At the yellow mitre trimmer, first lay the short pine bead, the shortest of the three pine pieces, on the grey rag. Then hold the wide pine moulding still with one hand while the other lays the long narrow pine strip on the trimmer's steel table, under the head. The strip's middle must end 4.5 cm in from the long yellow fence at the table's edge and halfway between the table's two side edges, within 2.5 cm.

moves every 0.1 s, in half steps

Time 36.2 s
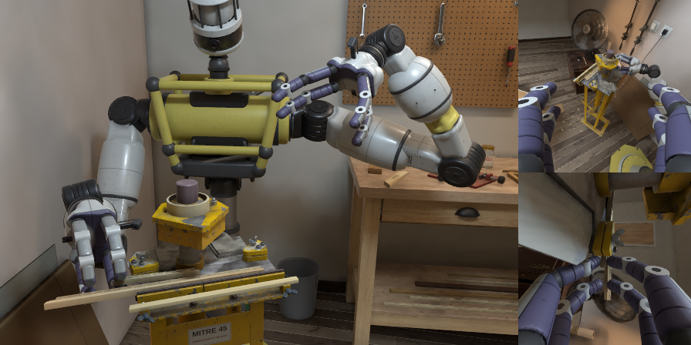C516 R425615457542520412508402482013t529480733i529518733m471518733r471482733e372677616 L538546543439553442425483564202t529617735i529383734m471383734r471617734e662593606

R501504501493504495500t500497501i500505502m500505502r500495502
hold
Rt500496502i500506503
Rt500503501i500498501m500498501r500503501
Ri500496500r500504500
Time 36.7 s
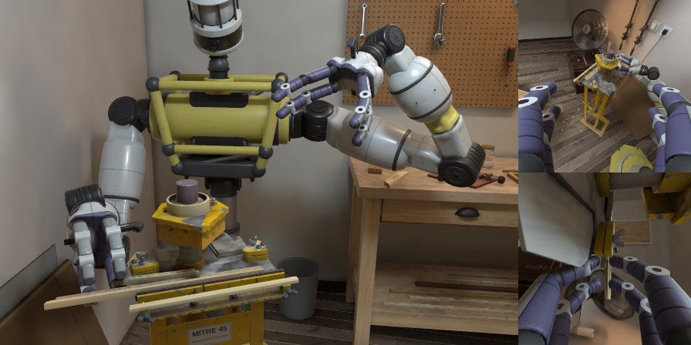C516 R425615457541517411507401484016t529480735i529521735m471520734r471480734e374679619 L538546543439553442425483564202t529617735i529383734m471383734r471617734e662593606

Rt500505500i500494500m500496500r500504500
Rt500505500i500495500m500495500r500505500
Rt500505500i500495500m500495500
Rt500500499i500499499m500495500r500505500
Rt500499499m500495500r500505500
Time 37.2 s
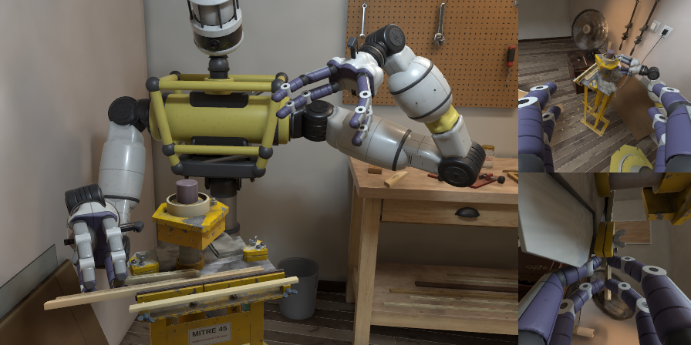C516 R425615457541517411507402484009t529483735i529518735m471513734r471487734e374679619 L538546543439553442425483564202t529617735i529383734m471383734r471617734e662593606

Rm500495500r500505500
Rt500512496i500484494m500487494r500513494
Rt500523490i500469486m500473485r500526485
Rt500530486i500459479m500463478r500537478
Rt500528486i500459478
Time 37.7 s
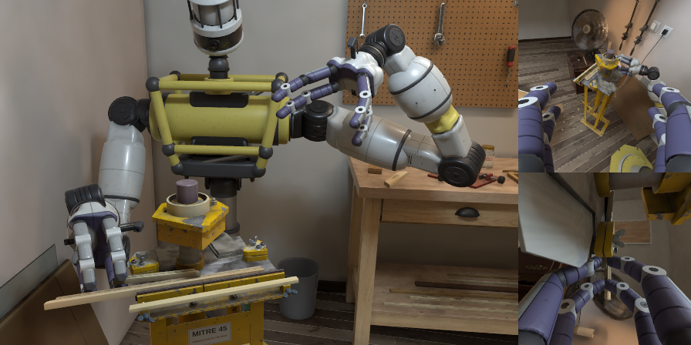C516 R425615457541517411507402484005t530486734i529516734m471509733r471490733e374679619 L538546543439553442425483564202t529617735i529383734m471383734r471617734e662593606

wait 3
R497498500
R493492498
R486482496503500503500
R479472495507500505500
R468458494511500506500
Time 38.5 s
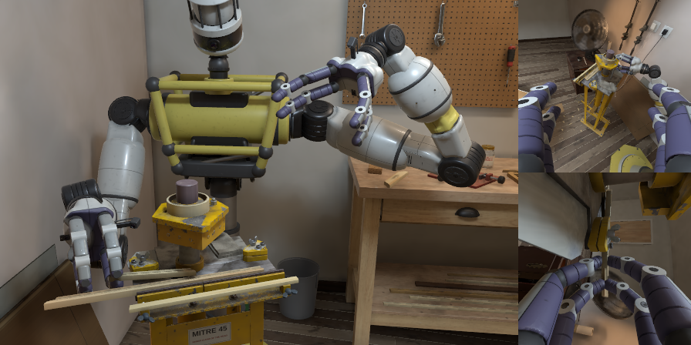C516 R423613456541519411508402483004t529486734i529516734m471509733r471491733e372676616 L538546543439553442425483564202t529617735i529383734m471383734r471617734e662593606

R459450491517500507500
R454448490519500510500
R458456489519498510500
R465466491515500508500e479450446
R476480494511500503500
